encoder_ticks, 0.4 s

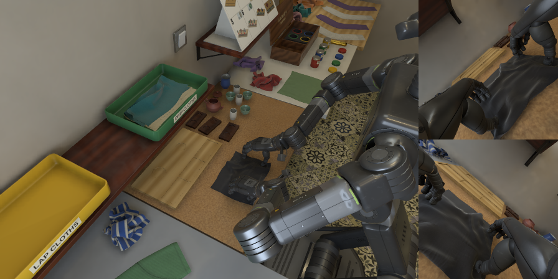R joints 42 31 -92 104 -6 -68 90, 405 -55 23, 17 5 -98, 98 11 18, 69, tips 16 7 125, 21 91 125, 4 91 125, -12 90 121, -28 92 108. L joints 56 43 -113 112 -13 -61 105, 377 122 23, 20 -7 -98, -96 20 -21, 46, tips 15 -16 124, 21 -76 125, 4 -77 125, -13 -78 121, -28 -79 110. Torso joints 375. Base. Camera 142 795 1047, 35 -60 -72, -87 -50 0
2529,2399,1006,3235,1976,1275,3070,69,16,7,125,21,91,125,4,91,125,-12,90,121,-28,92,108,2680,2532,762,3324,1898,1358,3245,46,15,-16,124,21,-76,125,4,-77,125,-13,-78,121,-28,-79,110,375,0,0,2048

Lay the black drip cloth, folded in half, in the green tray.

2509,2407,998,3246,1928,1279,3088,56,15,12,125,21,81,125,4,83,125,-12,82,121,-28,86,109,2681,2525,763,3320,1919,1352,3239,54,16,-9,124,21,-78,125,4,-78,125,-12,-78,121,-28,-81,109,374,0,0,2048
